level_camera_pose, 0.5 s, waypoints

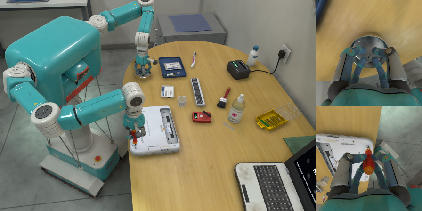R -73 797 657, -2 100 2, -86 -3 51, 17, tips 0 -16 122, 14 0 122, 0 14 122, -16 0 122. L -64 899 1207, 0 100 0, 16 0 -99, 22, tips 0 17 123, 18 0 123, 0 -18 123, -18 0 123. Base. Camera 1674, 2 69 72, 100 -3 0
R482699414498600502414497551017t500500500i500500500m500500500r500500500 L484725552500600500516500401022t500500500i500500500m500500500r500500500 B500500500

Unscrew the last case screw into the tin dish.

R482699415500600503513497599003t500530476i461507464m505460461r540507465 Lt500499500
